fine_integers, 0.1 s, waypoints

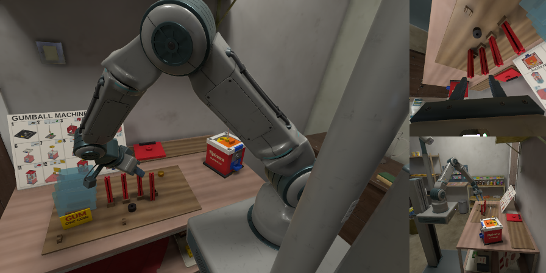R 423 312 180, 40 -47 -79, 77 63 1, 50. Base. Camera -167 377 615, 78 -43 -45, -44 -89 9
42310,31161,17996,10807,22660,-3586,4974,0,0,0

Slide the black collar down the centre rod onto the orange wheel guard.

42299,33397,11996,10666,22587,-3624,4974,-4,0,-4
